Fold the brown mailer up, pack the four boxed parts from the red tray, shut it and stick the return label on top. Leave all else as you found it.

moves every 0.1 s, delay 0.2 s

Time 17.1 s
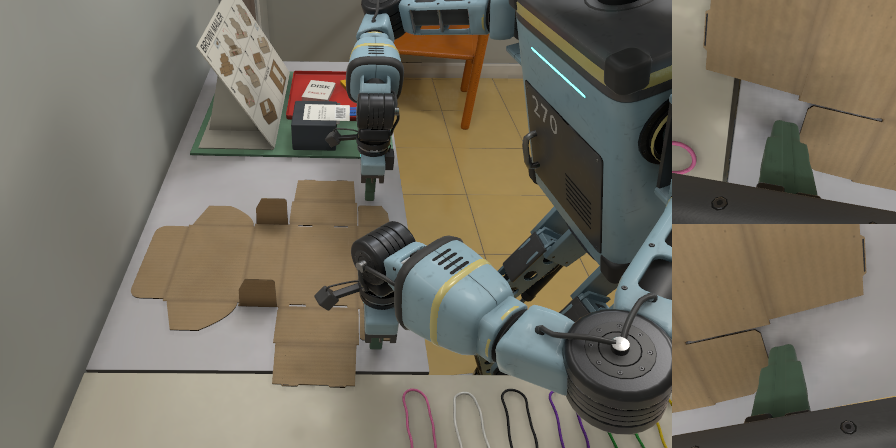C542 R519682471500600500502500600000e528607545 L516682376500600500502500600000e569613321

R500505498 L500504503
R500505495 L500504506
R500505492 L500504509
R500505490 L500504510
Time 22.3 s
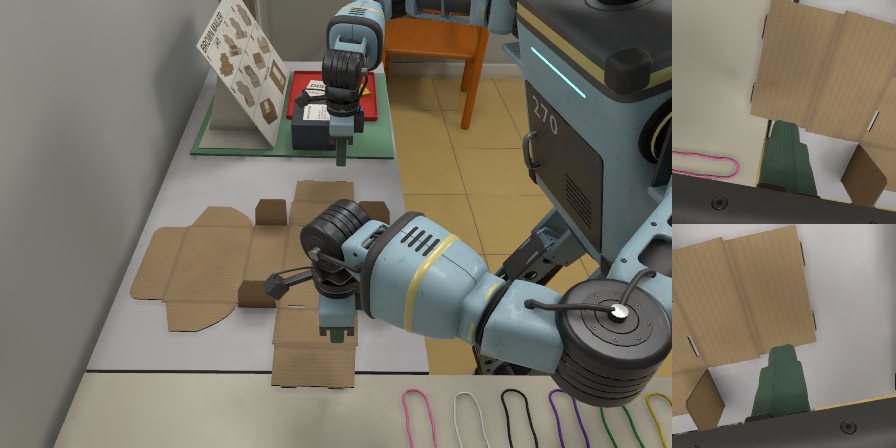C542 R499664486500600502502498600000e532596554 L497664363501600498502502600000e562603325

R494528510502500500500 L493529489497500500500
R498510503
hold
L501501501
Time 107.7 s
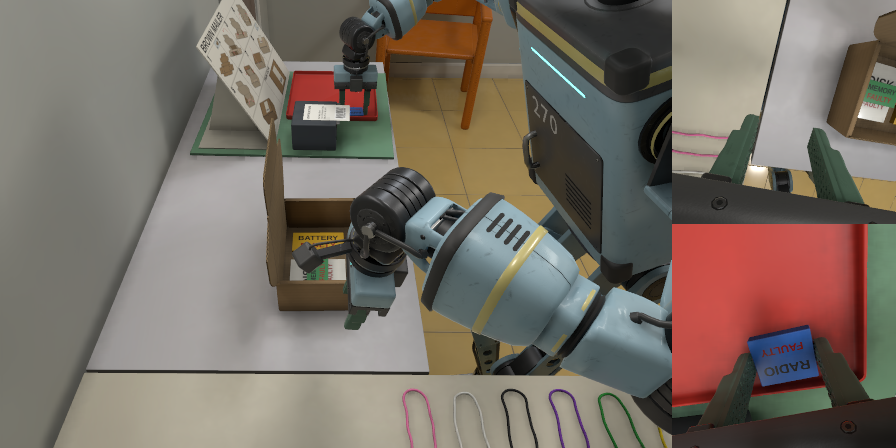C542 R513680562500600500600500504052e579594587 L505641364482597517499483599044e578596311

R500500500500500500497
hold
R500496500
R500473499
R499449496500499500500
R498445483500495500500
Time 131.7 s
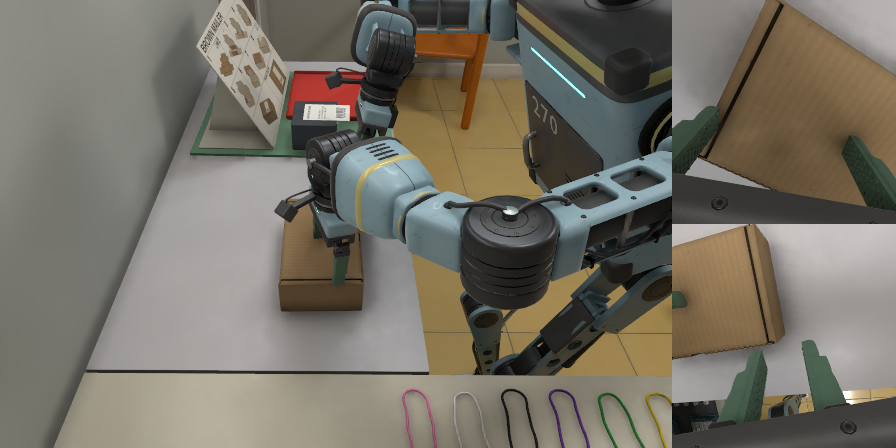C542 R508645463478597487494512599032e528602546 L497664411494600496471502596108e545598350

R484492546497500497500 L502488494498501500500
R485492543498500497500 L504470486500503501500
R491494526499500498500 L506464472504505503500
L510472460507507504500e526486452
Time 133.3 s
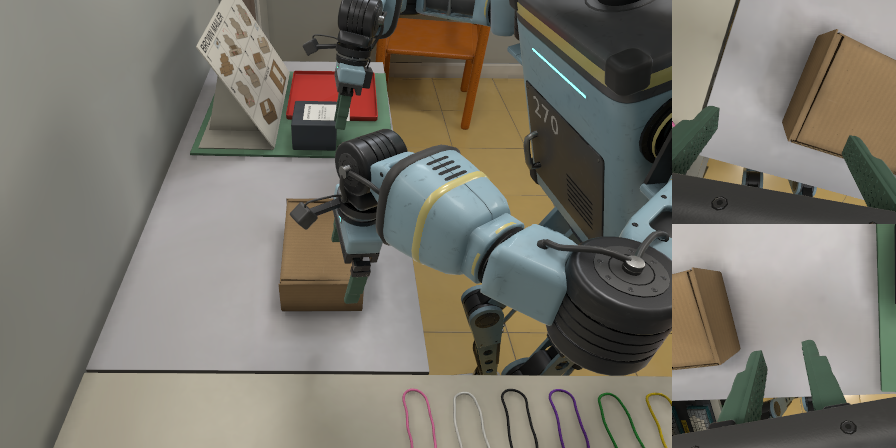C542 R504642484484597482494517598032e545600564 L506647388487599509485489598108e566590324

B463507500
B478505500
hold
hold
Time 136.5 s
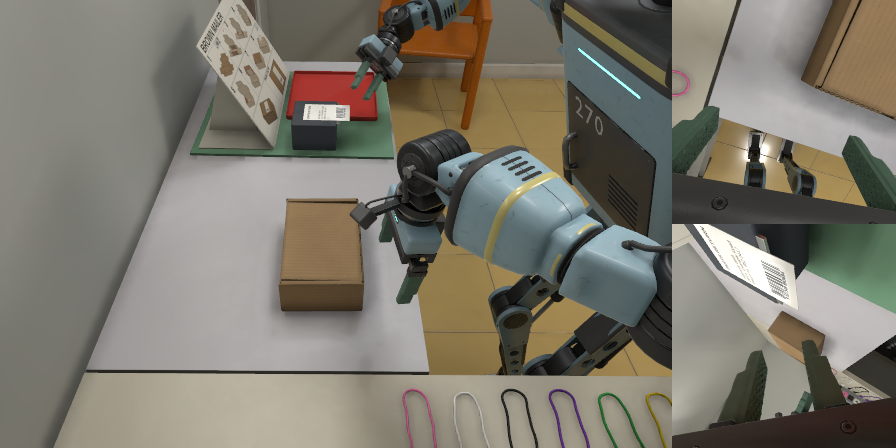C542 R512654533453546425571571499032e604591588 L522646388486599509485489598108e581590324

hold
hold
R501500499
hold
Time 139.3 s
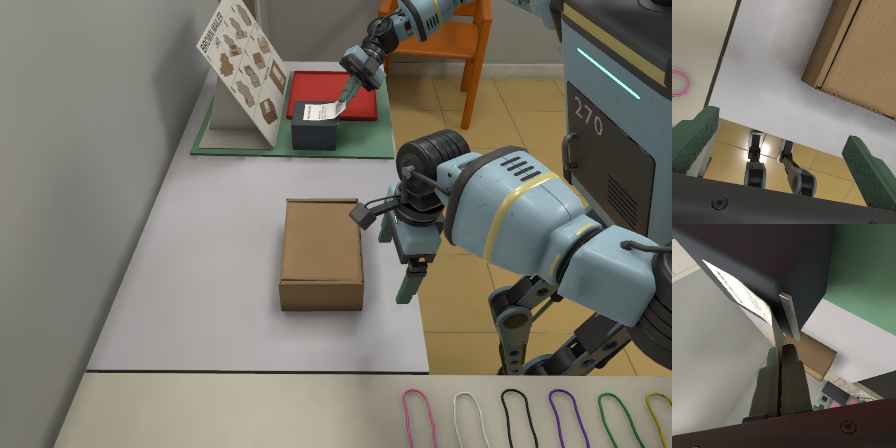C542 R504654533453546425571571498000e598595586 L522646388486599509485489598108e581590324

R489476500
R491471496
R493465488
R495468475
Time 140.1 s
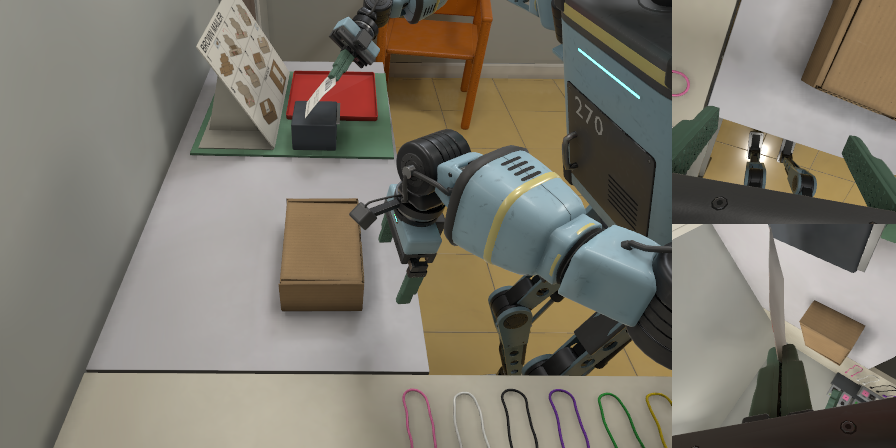C542 R498634517453546425571571499000e595594585 L522646388486599509485489598108e581590324

R499499448
R499499447500499500500
R499501448
R499500448
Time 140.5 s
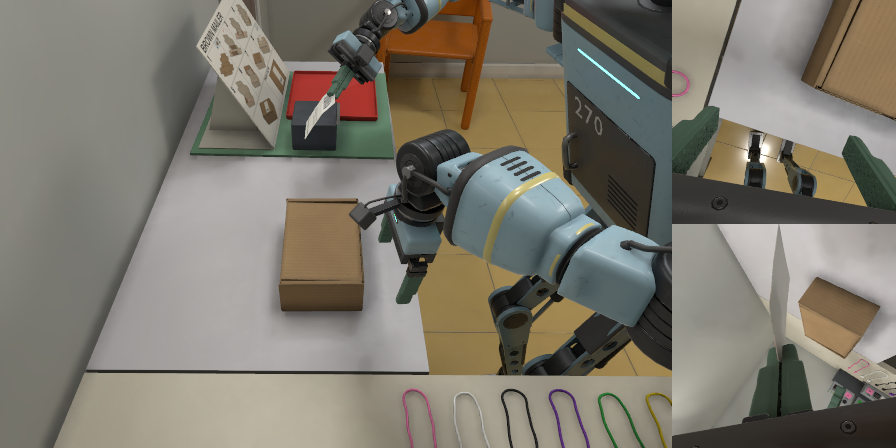C542 R498634495454546424571571499000e585596581 L522646388486599509485489598108e581590324

R500500448499499500500
R499500448e466497478
R499501449
R499500449500500500500
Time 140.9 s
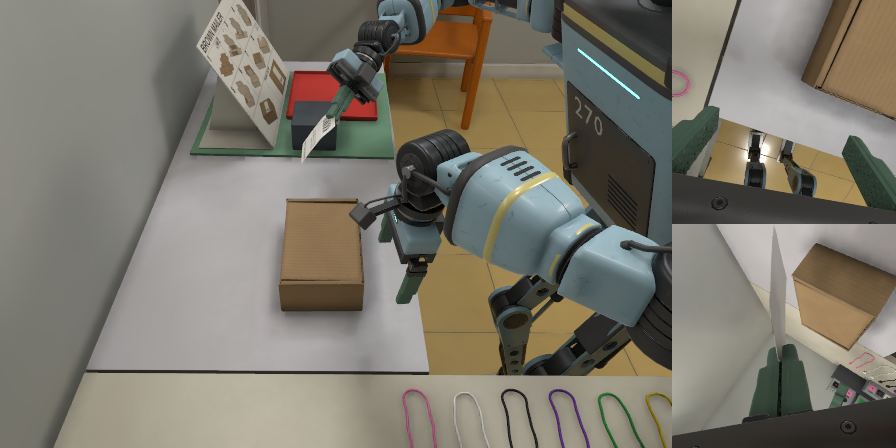C542 R497634472455546423571571500000e571596573 L522646388486599509485489598108e581590324

R499502449
R498502449500499500500
R498503449e472515465
R499504449e474516462
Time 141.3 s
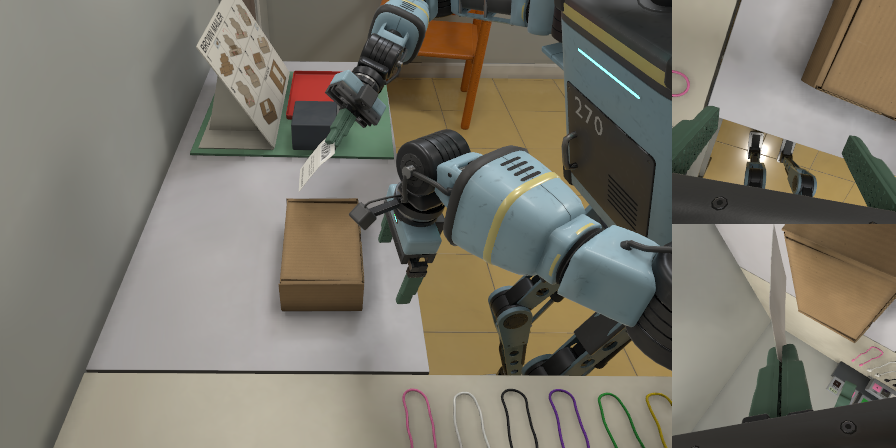C542 R497635449455546423571571501000e557601560 L522646388486599509485489598108e581590324

R500506449e477518460
R499505461
R500503481
hold
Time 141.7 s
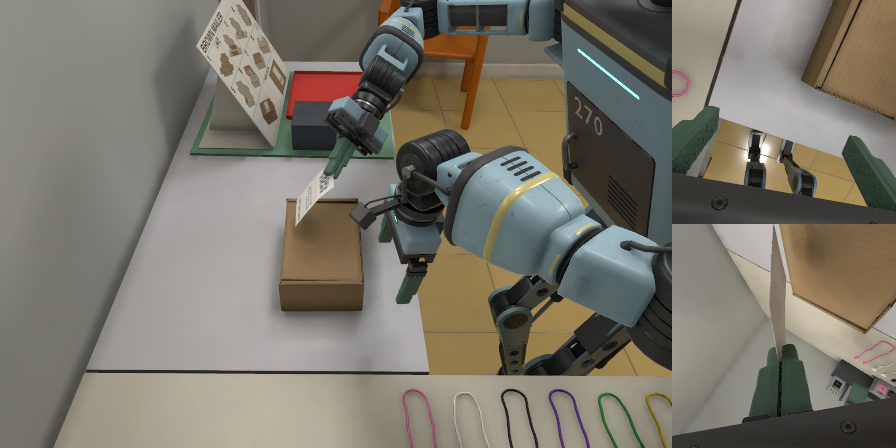C542 R497637429455546423571571501000e547607544 L522646388486599509485489598108e581590324

hold
hold
R500500500
hold
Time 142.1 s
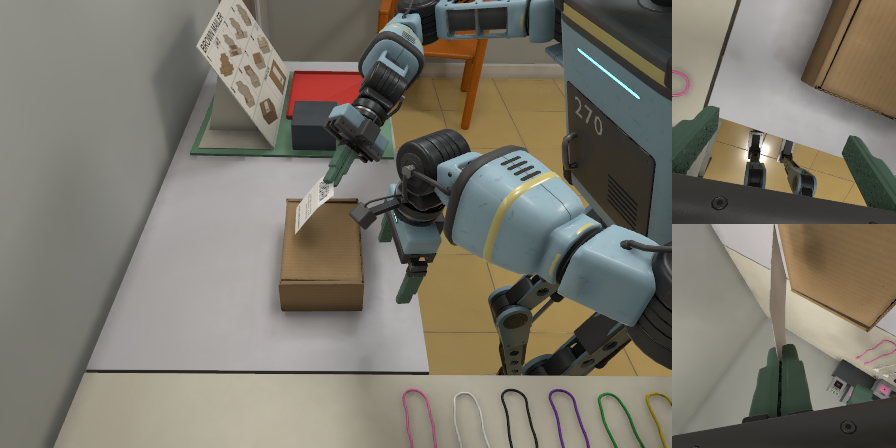C542 R497637428455546423571571501000e547608543 L522646388486599509485489598108e581590324

R499500500
hold
hold
hold
R496511499
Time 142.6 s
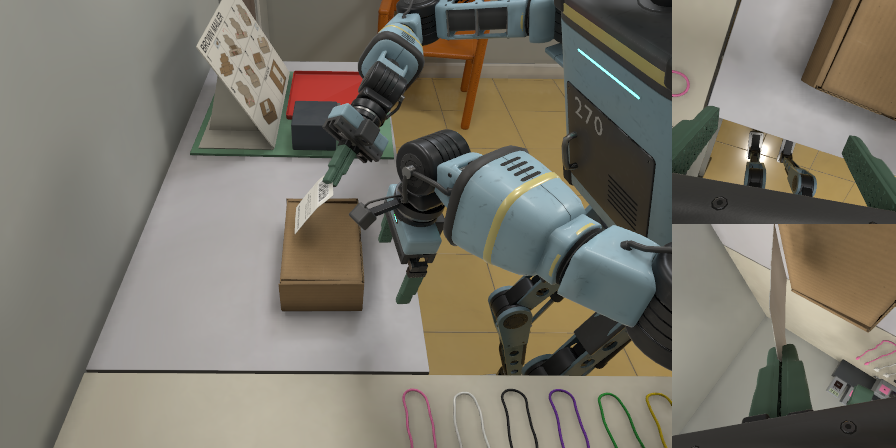C542 R497637428455546423571571501000e547608543 L522646388486599509485489598108e581590324

R494521499
R497521500
R502513500
R510512500
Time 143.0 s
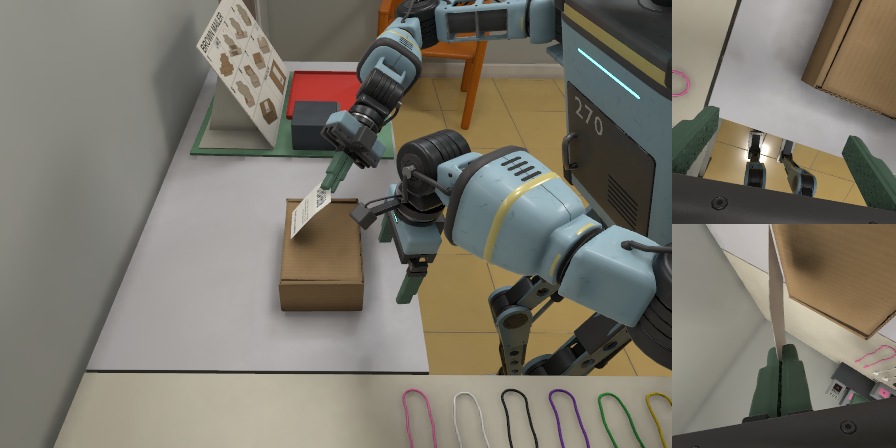C542 R495643428455546423571571501000e547612542 L522646388486599509485489598108e581590324

R515516500
R514517500
R511517500
R508517500e505511501
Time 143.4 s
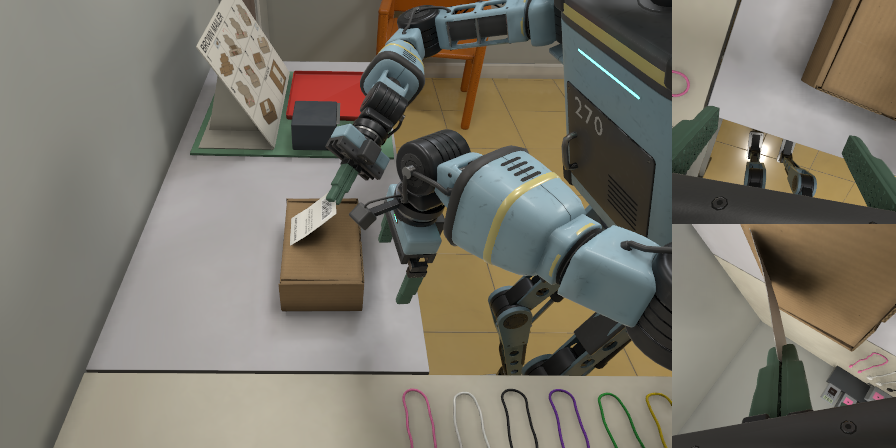C542 R499649428455546423571571501000e550618543 L522646388486599509485489598108e581590324

R506517500e504510500
R505517500e505510499
R503516500e504510499
R501510500
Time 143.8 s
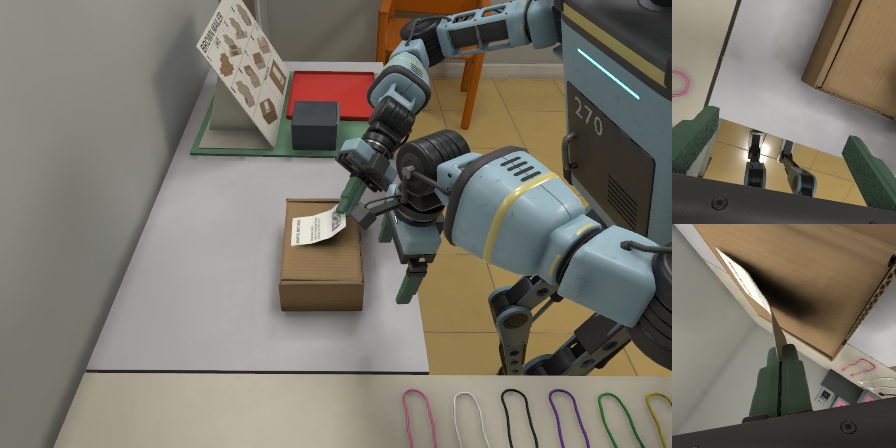C542 R503656428455546423571571501000e552623543 L522646388486599509485489598108e581590324

hold
hold
hold
R500500500500500500514
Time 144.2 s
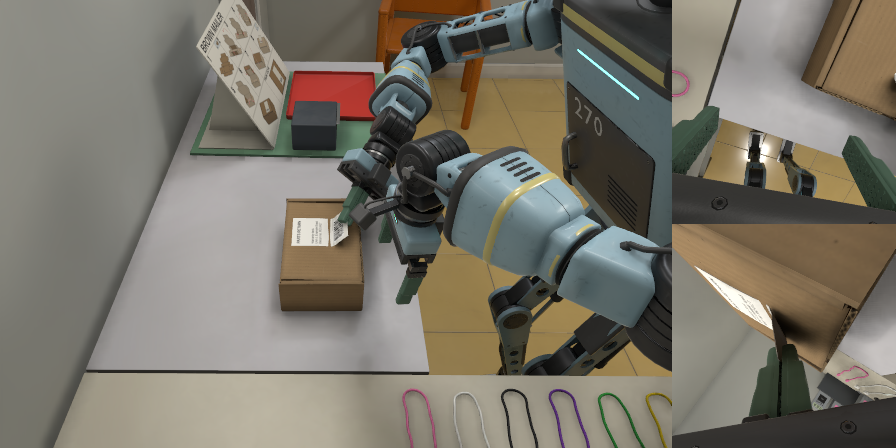C542 R503660428455546423571571501000e553625542 L522646388486599509485489598108e581590324

hold
hold
hold
R501500500
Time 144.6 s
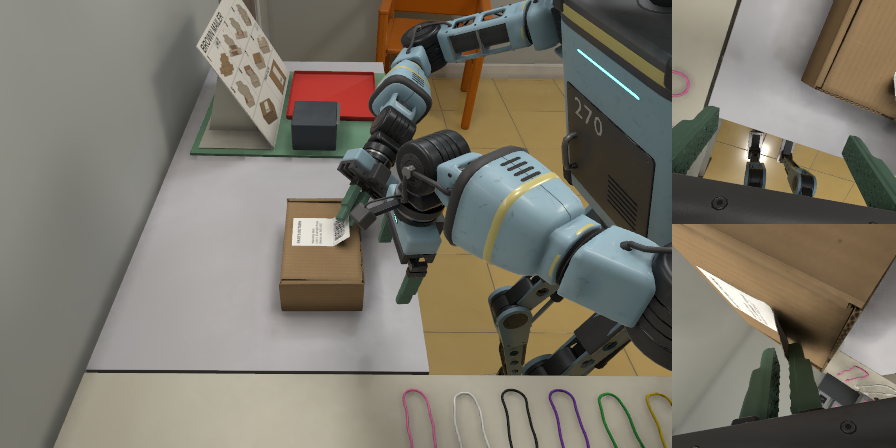C542 R503660428455546423571571501014e553624542 L522646388486599509485489598108e581591324

R506499500
R512498500
R516497500
R516496500
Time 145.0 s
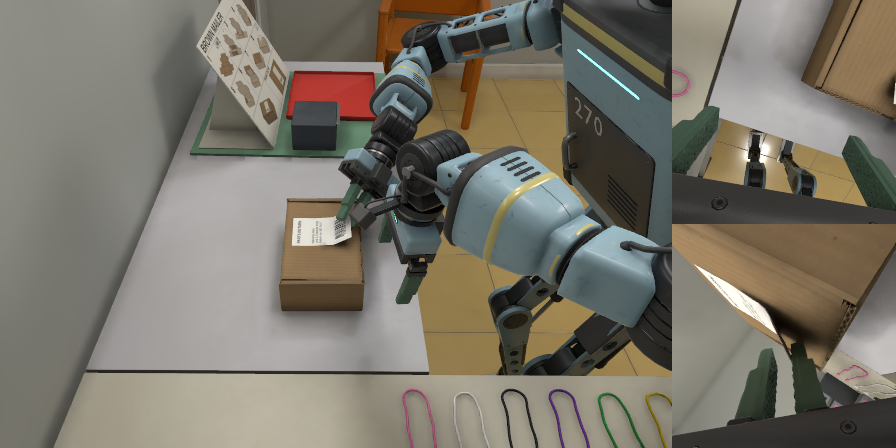C542 R505659428455546423571571501014e554626543 L522646388486599509485489598108e581591324

R510491500
R501486499500500499500
R489490498505500496500
R480497496511500494500
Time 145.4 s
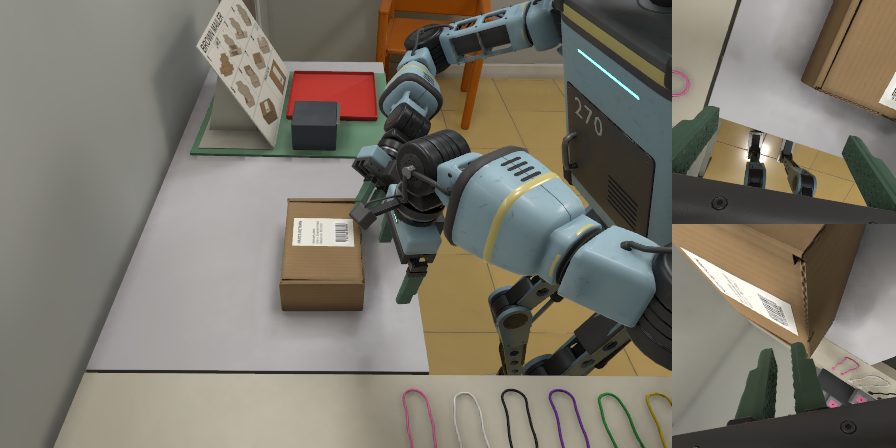C542 R510656428455546423571571501014e554626544 L522646388486599509485489598108e581591324

R476499495513500493500e475463479
R475500496513500492500
R469502498512500493500
R463506498510500494500
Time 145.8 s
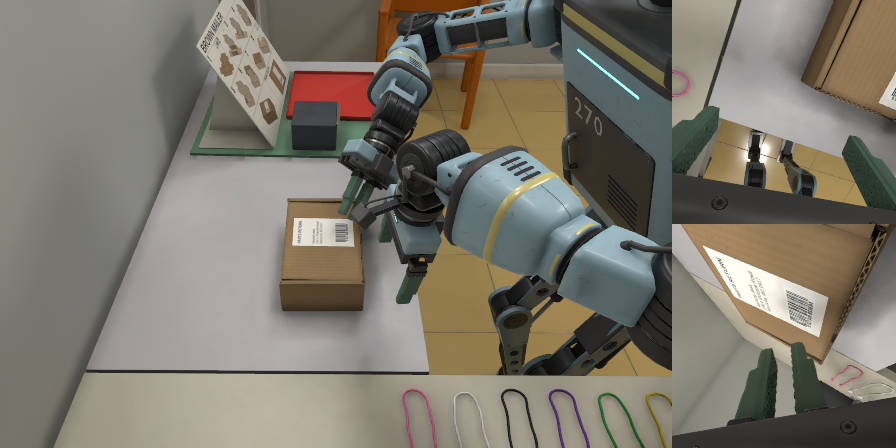C542 R502655426460560431577563511014e545611536 L522646388486599509485489598108e581590324

R459508498506500497500
R461510499
R476514501
R491516501
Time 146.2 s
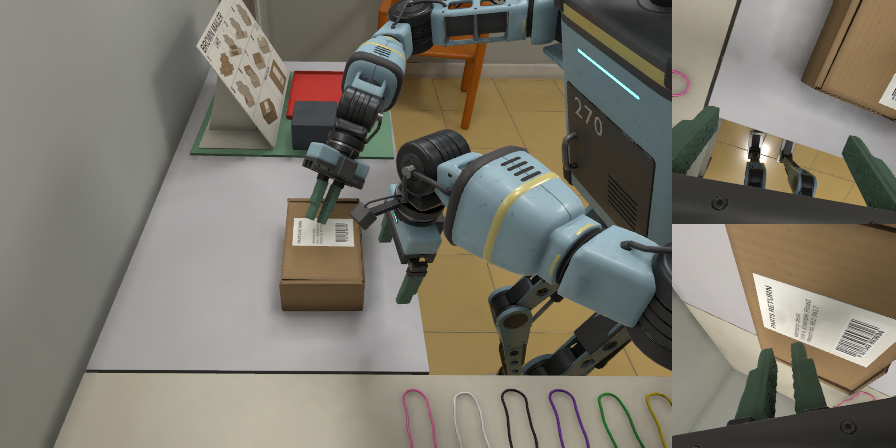C542 R486657425465571439581556518014e540607525 L522646388486599509485489598108e581591324

R499511500
R501506500
R502500500
R506494500
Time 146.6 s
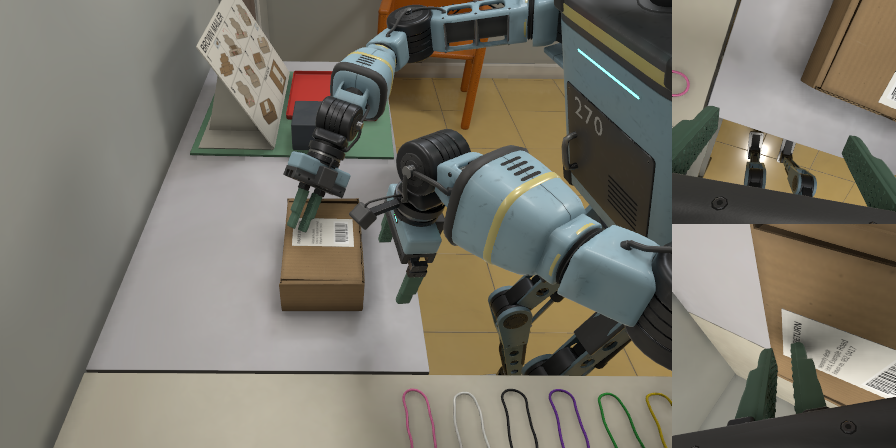C542 R482661425464570439580557518013e540609524 L522646388486599509485489598108e581590324

R520493500
R530496500
R524504500
R509510500
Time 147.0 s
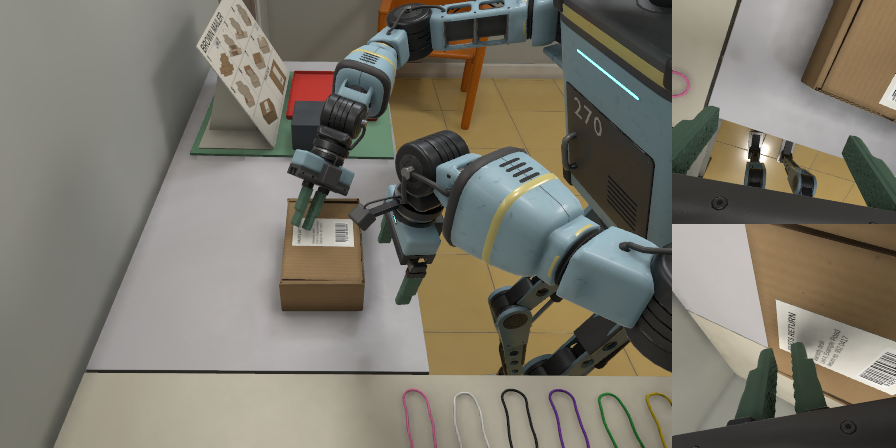C542 R487659425464571439581556518014e541608528 L522646388486599509485489598108e581591324

R501510500
hold
R502499500e499495500
R505493500
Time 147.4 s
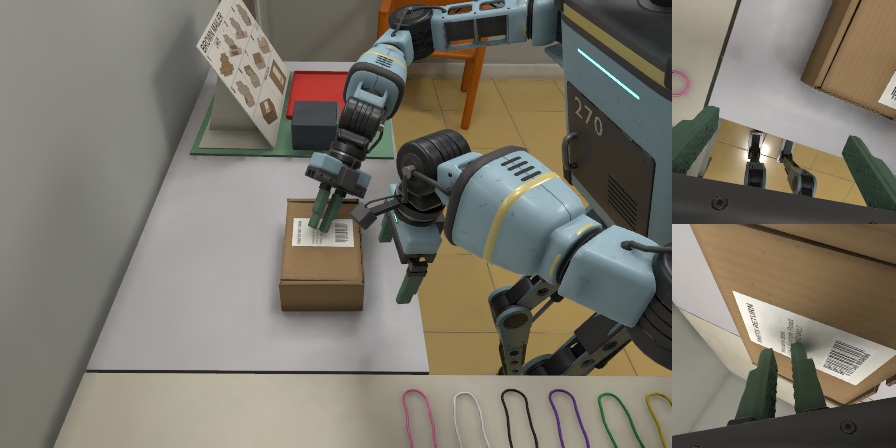C542 R491662425464570439580557518014e542610529 L522646388486599509485489598108e581590324

R518492500
R530497500
R523505500
R509509500
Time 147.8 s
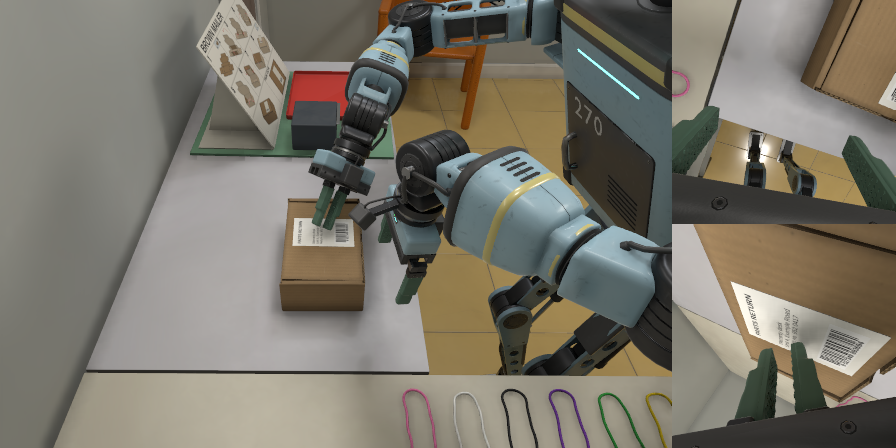C542 R497659425464571439581556518014e542609531 L522646388486599509485489598108e581590324

R501509500
hold
R501497500
R502489500
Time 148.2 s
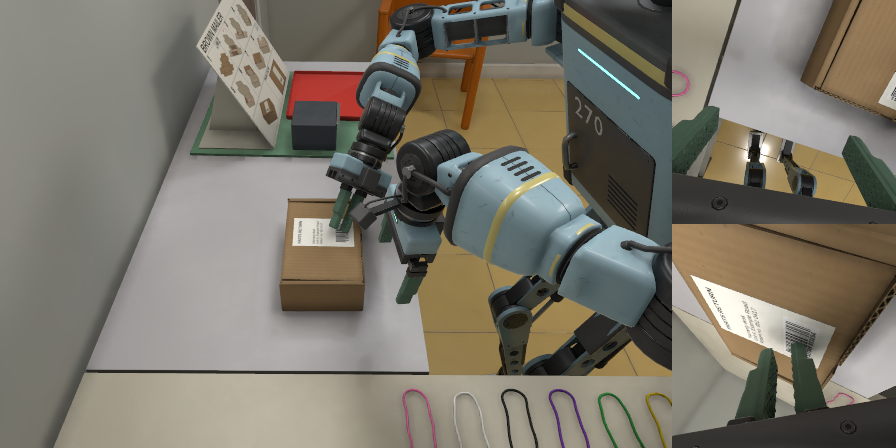C542 R501662425464571439580557518014e543611532 L522646388486599509485489598108e581590324

R504475502
R506464507e499479510
R507465517e503477519
R507470526
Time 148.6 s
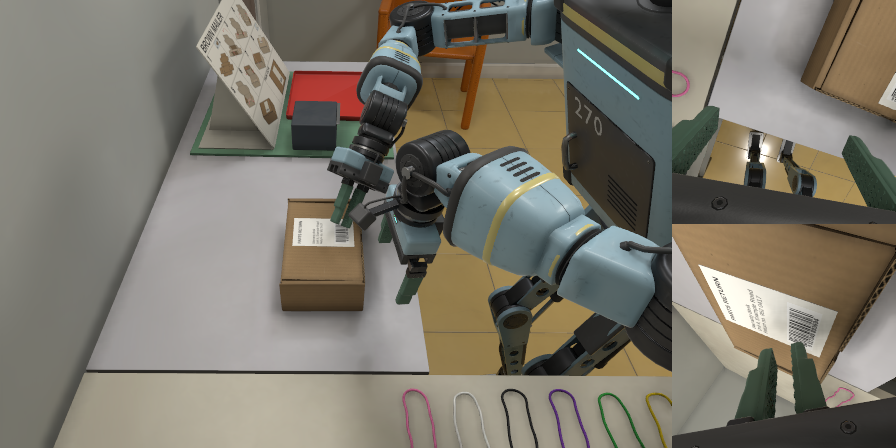C542 R502654426464571439581556518014e543606534 L522646388486599509485489598108e581590324

R507473531
R507476529
R505485518
hold
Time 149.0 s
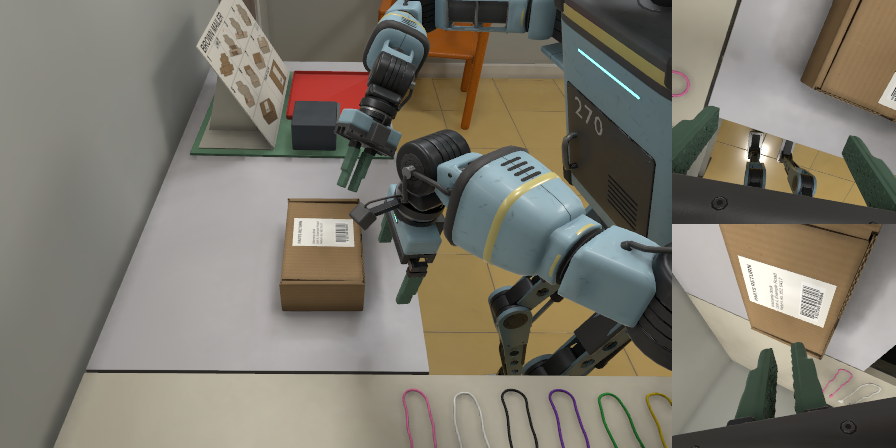C542 R505641437464571439580557518014e547599546 L522646388486599509485489598108e581590324

R500500500500500499500
hold
hold
hold
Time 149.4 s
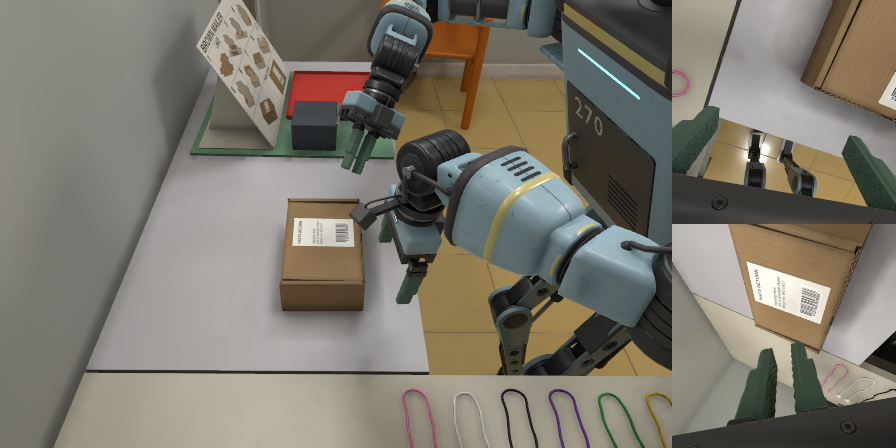C542 R506639440465571439581556518014e548598548 L522646388486599509485489598108e581590324

hold
hold
hold
hold
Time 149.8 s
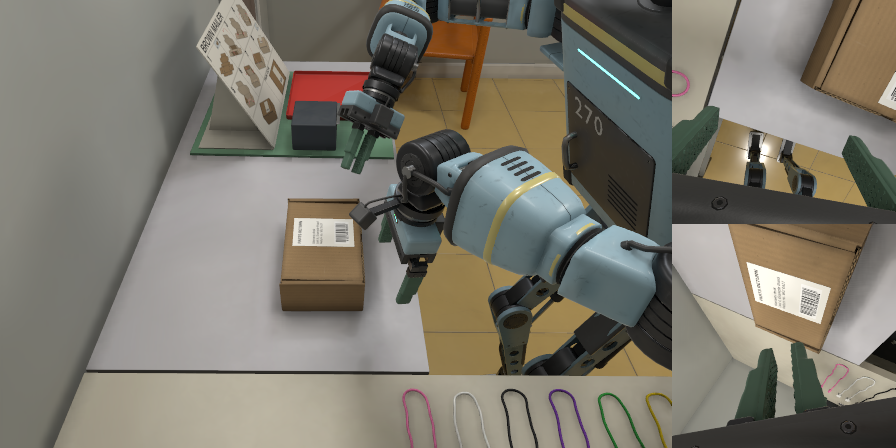C542 R506639440465571439581556518014e548598548 L522646388486599509485489598108e581590324

hold
hold
hold
hold
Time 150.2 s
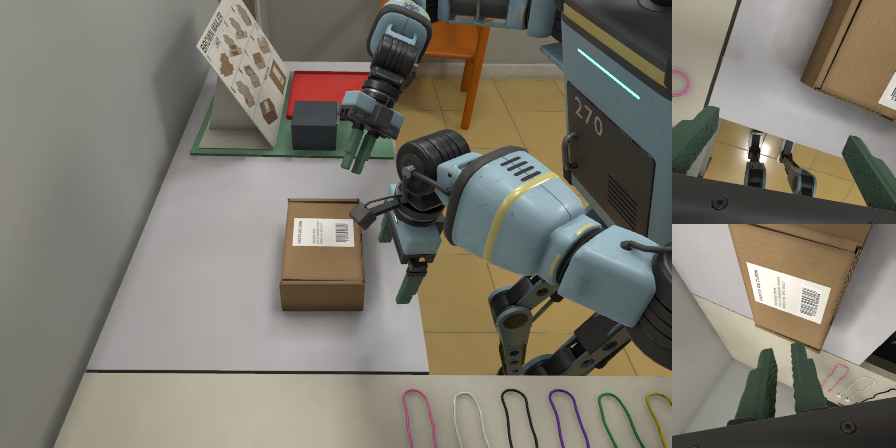C542 R506639440465571439581556518014e548598548 L522646388486599509485489598108e581590324

done
